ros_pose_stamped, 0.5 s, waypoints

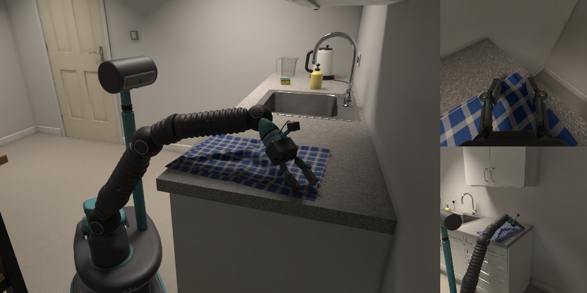R 633 477 938, 84 8 -53, 9 -100 1, 50. Camera 1159 -19 1333, -83 40 -39, 44 90 -1
pose: {position: {x: 0.6331, y: 0.4769, z: 0.9376}, orientation: {x: -0.874, y: -0.043, z: -0.484, w: 0.020}}
gripper: {position: 0.0498}

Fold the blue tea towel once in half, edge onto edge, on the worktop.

pose: {position: {x: 0.6196, y: 0.4740, z: 0.9683}, orientation: {x: -0.874, y: -0.043, z: -0.484, w: 0.020}}
